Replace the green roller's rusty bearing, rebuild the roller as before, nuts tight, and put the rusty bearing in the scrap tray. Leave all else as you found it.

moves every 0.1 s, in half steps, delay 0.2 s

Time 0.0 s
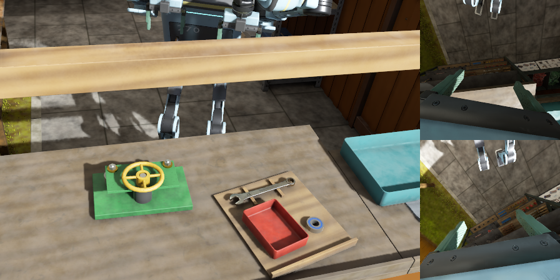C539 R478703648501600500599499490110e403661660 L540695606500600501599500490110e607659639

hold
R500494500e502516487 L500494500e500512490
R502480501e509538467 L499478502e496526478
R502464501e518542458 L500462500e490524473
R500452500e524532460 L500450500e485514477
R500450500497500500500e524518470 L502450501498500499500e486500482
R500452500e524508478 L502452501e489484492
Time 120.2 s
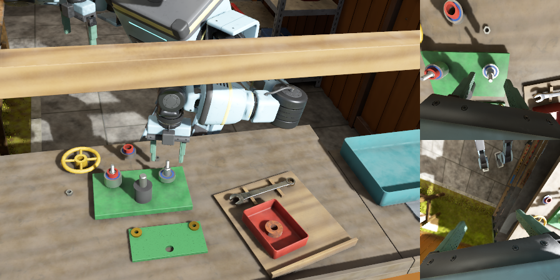C539 R416685586501600500578499437110e360667625 L490721496500600500600500501064e565679508

L415550577e418512473
L410556583e407514475
L416552580e405518481
L430540566500502503500
L449528547
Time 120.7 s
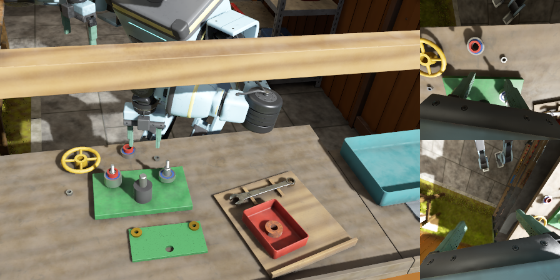C539 R416685586501600500578499437110e359667625 L471728515501600500600499501064e546680502

L475516524
L493506507500500500500
L500500500
hold
hold
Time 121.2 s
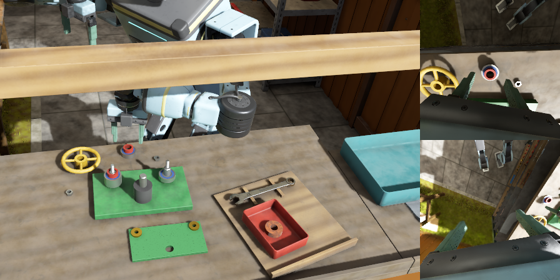C539 R416685586501600500578499437110e360667625 L460734525500600500600500500064e533684500

hold
L501524498
L501548498
L500556500
L500546500
L500528500
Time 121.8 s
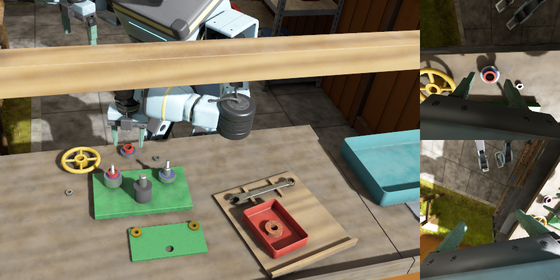C539 R416685586501600500578499437110e359667625 L460739525500600500600500500064e533686500

hold
L500500500
hold
L500500500500500500460
L500500500500500500460
L500500500500500500460
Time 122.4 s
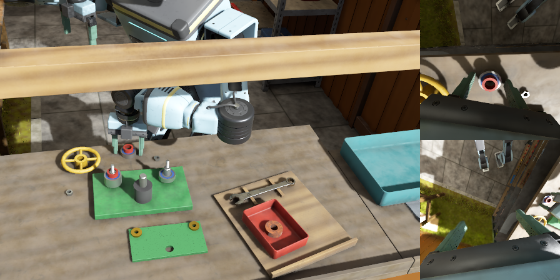C539 R416685586501600500578499437110e359667625 L460746525500600500600500500064e533689501

L500500500500500500460
L500500500500500500490
L500500500500500500490
L500500500500500500490
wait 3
L506468495
L515438486
L536424464e546456501
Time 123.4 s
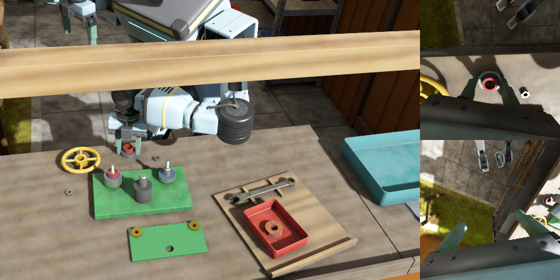C539 R416685586501600500578499437110e359667625 L461745525500600500600500500045e533689501

L560424444
L575428431
L579434424
L579438424
L575446431
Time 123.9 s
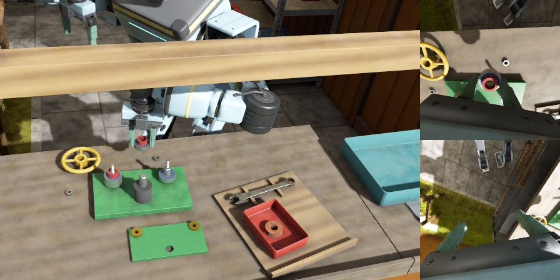C539 R416685586501600500578499437110e359667625 L474726512500600500600500500045e548680502

L561470443
L546498457
L527528473e526506512
L513548485e519506508
L505550494
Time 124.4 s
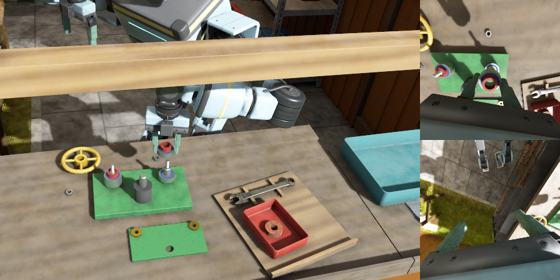C539 R416685586501600500578499437110e359667625 L490718496500600500600500500045e564678507

L501542498
L500522500
hold
hold
hold
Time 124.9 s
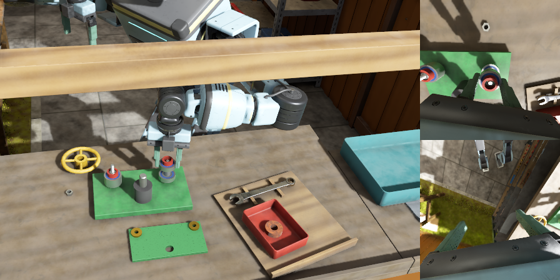C539 R416685586501600500578499437110e359667625 L491728495500600500600500500045e567681508

hold
L500500500
L502502501
L502504501
L500508500
L500510500
L500510500
L500510500
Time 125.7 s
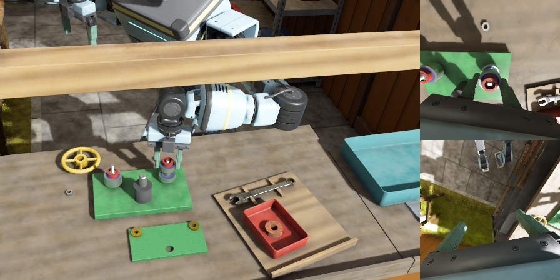C539 R416685586501600500578499437110e359667625 L491729495500600500600500500045e567681508

L500512500
L500510500
L500510500
L500510500
L500510500
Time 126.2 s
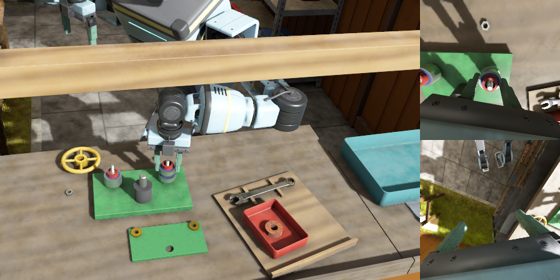C539 R416685586501600500578499437110e359667625 L491732495500600500600500500045e567682508

L500510500
L500510500
L500506500
L500502500
hold
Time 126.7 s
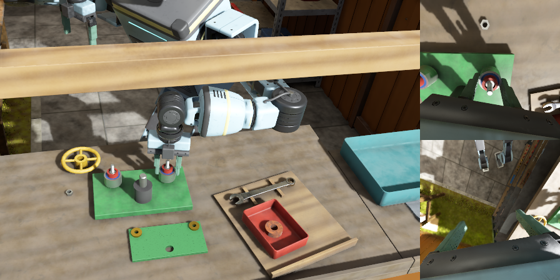C539 R416685586501600500578499437110e359667625 L491735495500600500600500500045e567683508

hold
L500502500500500500519
hold
hold
hold
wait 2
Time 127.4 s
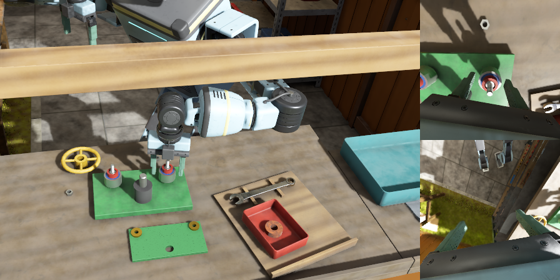C539 R416685586501600500578499437110e359667625 L491736495500600500600500500064e567683508

L500468500500500500540
L500434497500498500540
L501414488500490500539
L503416475500476500500
L505444445500450500500
L509476413500426500500e481488492
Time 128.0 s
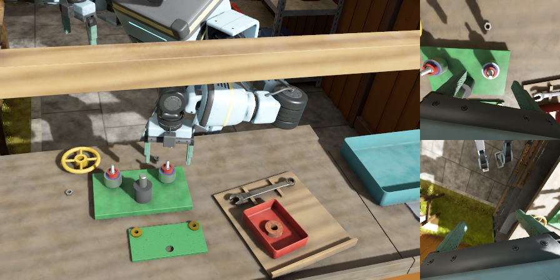C539 R416685586501600500578499437110e359667625 L491722493500600500600500505107e566680508

L510504391500408500500e474494488
L510520379500396500500e468500487
L511532382500392500500
L510544387500392500500
L510562401499396502500
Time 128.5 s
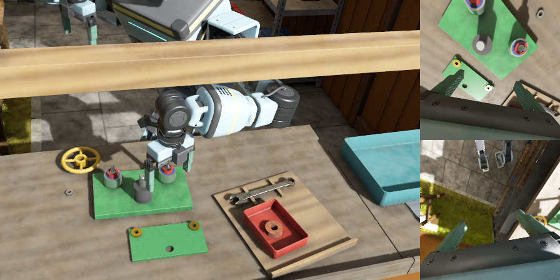C539 R416685586501600500578499437110e359667625 L493719467500600501566499575110e560677505

L509576415497400500500
L506568437498420499500
L503552458498444499500
L501530478497472500500
hold
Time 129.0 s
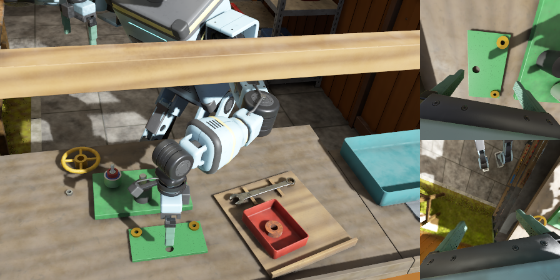C539 R416685586501600500578499437110e360667625 L495735445500600501487499599110e548683502

hold
L502500501500500500500
L500504500
L500520500
L500536500
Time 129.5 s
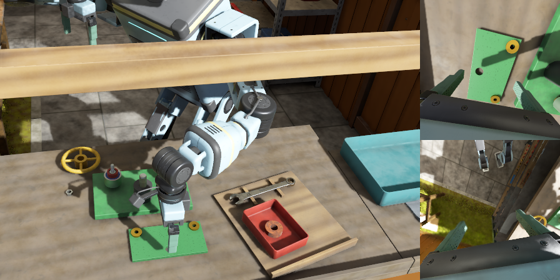C539 R416685586501600500578499437110e360667625 L495737444500600500479500598110e546684502

L501542498
L500538500
L498522499
hold
hold
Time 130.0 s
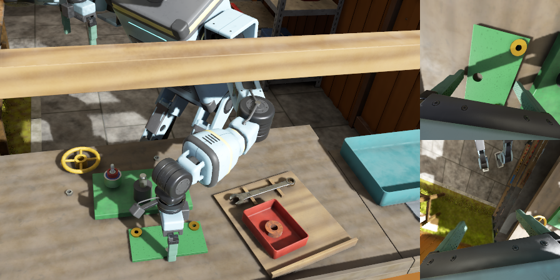C539 R416685586501600500578499437110e359667625 L495746444500600500479500598110e546687502

hold
L500500500500498500460
L500500500500498500460
L500500500500500500460
L500500500500500500490
L500500500500500500490
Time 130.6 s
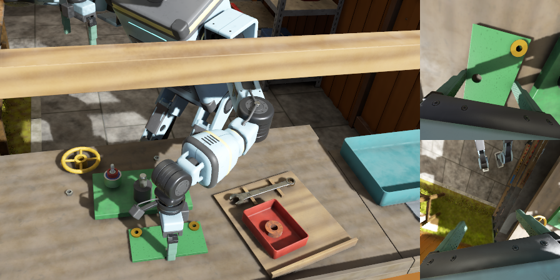C539 R416685586501600500578499437110e359667625 L495746443500600500478500598099e545688502

L500500500500500500490
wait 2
L500476500
L500450500
L498414499e501458498
L498390506e501452498
L490388520e504460501
L481406536e509470504
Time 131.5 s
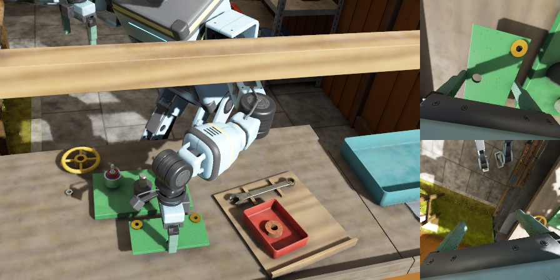C539 R416685586501600500578499437110e360667625 L495735443500600500478500598099e546684501

L468430558e514480505
L457450577e518486506
L450464590e512490504
L451468593e508492503
L448466589e497488500
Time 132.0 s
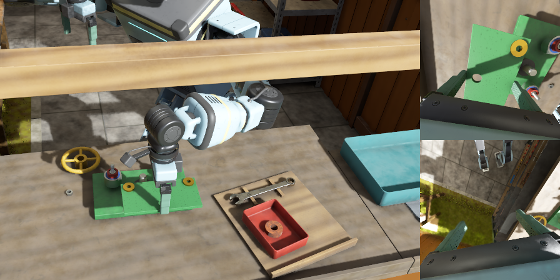C539 R416686586501600500578499437110e359667625 L488717457500600500478500598099e549676502

L454482588e491496499
L460490572e491498499
L471510553e494506498
L480530535e498512499
L488536521e498516499
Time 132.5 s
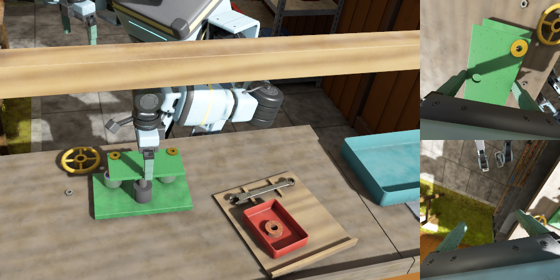C539 R416685586501600500578499437110e360666625 L477714479500600500478500598099e548675502

L493520510e500506500
Le500500500
L499488502
hold
hold
